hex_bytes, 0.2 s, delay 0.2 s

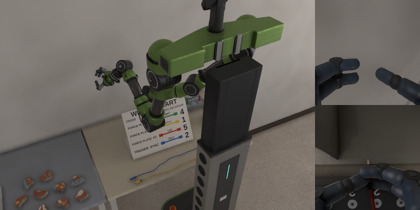R -25 1428 1525, 9 96 -27, -88 -5 -46, 0, tips 0 -7 127, 12 -1 127, -12 12 131. L -400 1055 1504, -77 35 53, -22 63 -74, 22, tips 0 20 129, 12 -19 131, -12 -19 130. Base. Camera 1487, -2 65 76, 100 3 0

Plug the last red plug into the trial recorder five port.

7FB8007F8800800800FFF800800800800800800800800800800800800800800800D2A800800800800800800800800800800800800
